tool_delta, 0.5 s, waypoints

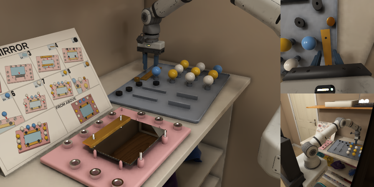R 45 438 1242, -1 100 0, -90 0 44, 38. Base. Camera 475, 0 41 91, 100 0 0

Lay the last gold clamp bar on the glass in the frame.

R489501514 B500500500
